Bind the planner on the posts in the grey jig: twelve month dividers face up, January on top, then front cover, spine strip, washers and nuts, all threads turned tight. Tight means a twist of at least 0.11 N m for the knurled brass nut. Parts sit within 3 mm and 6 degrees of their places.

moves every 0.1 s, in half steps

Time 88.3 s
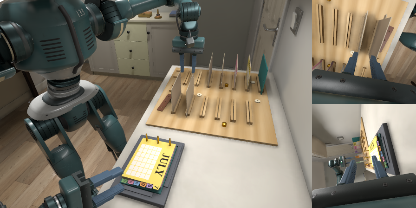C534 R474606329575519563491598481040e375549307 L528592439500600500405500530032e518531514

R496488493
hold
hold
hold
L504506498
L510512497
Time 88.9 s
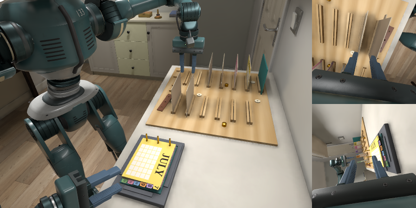C534 R474605328575519563491598481040e375548307 L528592439500600500405500530032e518531513

L513526495
L515536494
L513542495e507500487
L510540497
R499500498 L505530497
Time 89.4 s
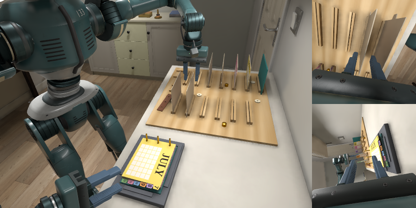C534 R474605328575519563491598481040e375548307 L531601438500600500405500530032e520532511

Re506494499 L502518499500500500468
L500508500
hold
hold
hold
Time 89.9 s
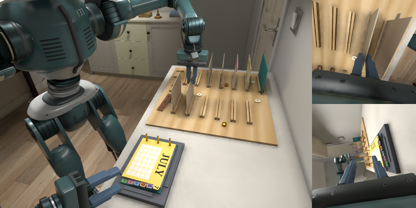C534 R474605328575519563491598481040e375547307 L531604438500600500405500530005e520532510

hold
R502498504499500498500 L500498500
R505486513496498493500 L500488500
R509470529490496485500 L500474500
R516444555482492471500 L501448497498502505500
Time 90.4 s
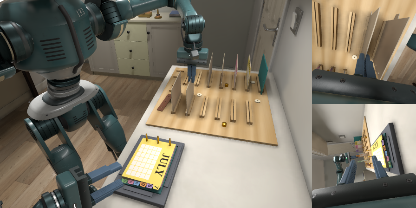C534 R474603330575518563495598479040e374547307 L531602438500600500405500530001e520532511

R523424576477490460500 L502422495497504511500
R526414591473488453500 L502396490495506516500
R529416596470488448500 L495388482492510523500
R529426600469486446500e522516499 L479402461490512532500
R528440603469486446500e536520499 L463428440489514540500
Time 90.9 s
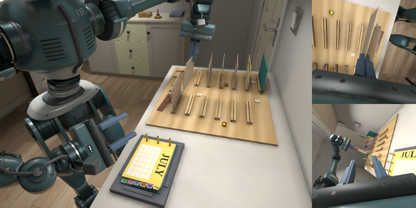C534 R481581354572502569539581457040e374549307 L530577433482598494408485537001e520527509

R530454602469486446500e546530501 L448454419491516546500
R529464596471488450500e552534504 L438472409489518551500e527484415
R527474581477490460500 L434484406490516544500e524490417
R525482564484494474500 L436490414491512534500
R522490545492498486500 L442496426495506521500
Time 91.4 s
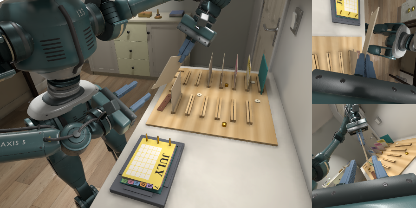C534 R488573376563492577569550448040e387556308 L517569413448585492424458550001e527523488

R519496531 L453502441497502511500
R516498517 L469502462
R511498512 L482502480
L494502492
hold
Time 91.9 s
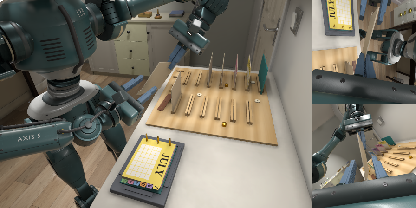C534 R492572382563491577571546447040e392558309 L508569402441581491428454552001e528523481

L500500500
hold
R500500500500500500460
hold
hold
hold
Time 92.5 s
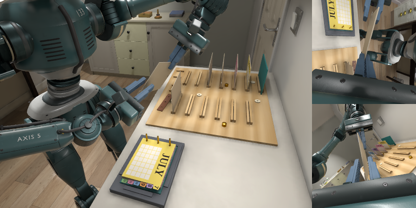C534 R492572382563491577571546447016e392558309 L508569402441581491428454552001e528523481

hold
hold
hold
hold
L500500500500500500530
